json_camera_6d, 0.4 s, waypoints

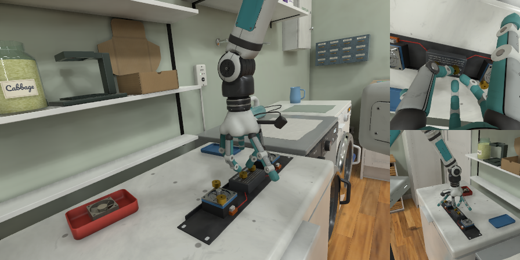R 126 93 578, 11 96 24, -99 13 -9, 20, tips 0 -17 144, 110 -36 132, 11 14 145, -11 16 144, -108 -35 133. Base. Camera 313, -11 -96 -24
{"arm": {"position": [0.126, 0.093, 0.578], "rotation": [0.116, 0.229, -0.966, -0.987, 0.134, -0.086], "gripper": 0.020, "thumb": [0.000, -0.017, 0.144], "index": [0.110, -0.036, 0.132], "middle": [0.011, 0.014, 0.145], "ring": [-0.011, 0.016, 0.144], "little": [-0.108, -0.035, 0.133]}, "base": [0.000, 0.000, 0.000]}

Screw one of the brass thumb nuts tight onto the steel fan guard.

{"arm": {"position": [0.129, 0.113, 0.582], "rotation": [0.130, 0.226, -0.965, -0.986, 0.131, -0.102], "gripper": 0.018, "thumb": [0.000, -0.017, 0.147], "index": [0.113, -0.036, 0.129], "middle": [0.010, 0.013, 0.147], "ring": [-0.010, 0.015, 0.147], "little": [-0.113, -0.037, 0.129]}, "base": [0.000, 0.000, 0.000]}
